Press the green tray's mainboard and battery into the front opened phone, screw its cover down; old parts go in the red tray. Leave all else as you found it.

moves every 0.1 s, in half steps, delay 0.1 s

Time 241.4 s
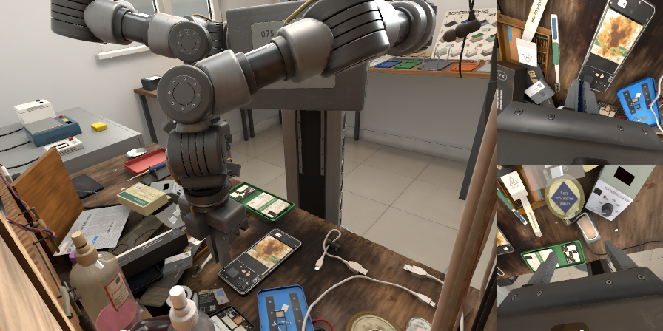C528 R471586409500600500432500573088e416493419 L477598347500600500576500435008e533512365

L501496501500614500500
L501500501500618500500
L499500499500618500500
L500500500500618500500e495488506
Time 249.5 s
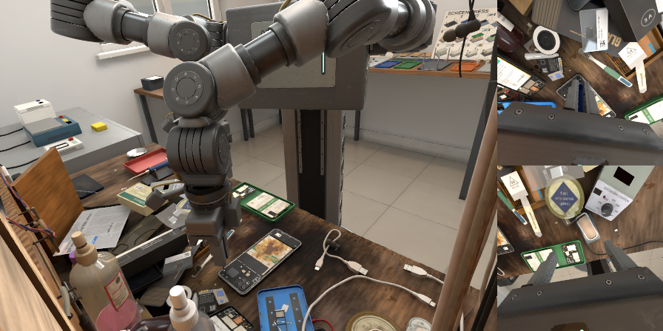C528 R471586409500600500432500573088e416492419 L477598347500600500527501596008e533504367

L500500500500610500500
L500502500500572500500
L501504501
L500504500500506500500
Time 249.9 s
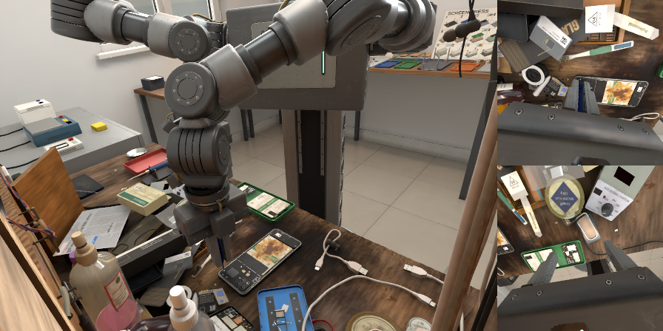C528 R471586409500600500432500573088e416492419 L477598347499600500584500555008e533503367

hold
hold
L500502500500498500500
hold
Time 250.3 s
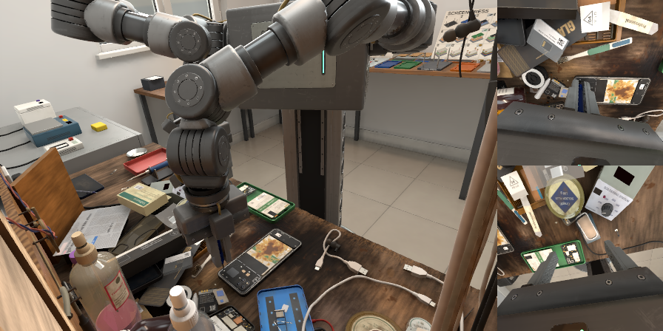C528 R471586409500600500432500573088e416492419 L477598347499600500585500552008e533503367

hold
L500502500500492500500
L501504499500484500500
L501504499500478500500
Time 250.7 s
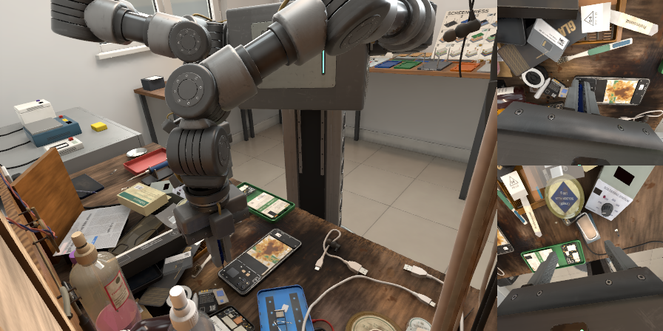C528 R471586409500600500432500573088e416492419 L477598347500600500584500554008e533503367

L500504500500470500500
L500504500500436500500
L500504500500398500500
L500504500500378500500
